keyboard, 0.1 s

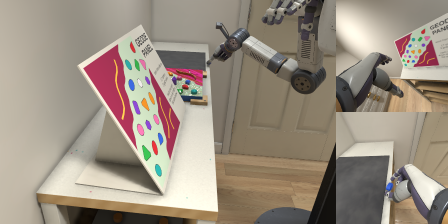R 218 383 1329, -59 77 25, 37 -2 93, 24, tips 15 20 124, 15 74 126, 6 43 74, -10 40 66, -21 39 60. L 250 95 584, -32 94 -13, 86 34 37, 96, tips 15 12 123, 21 -106 124, 4 -106 125, -13 -107 122, -28 -104 102. Base. Camera 1257, 1 45 89, 100 -2 0

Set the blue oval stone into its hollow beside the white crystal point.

R> x5 thumb 0 5 0 index 0 -6 0
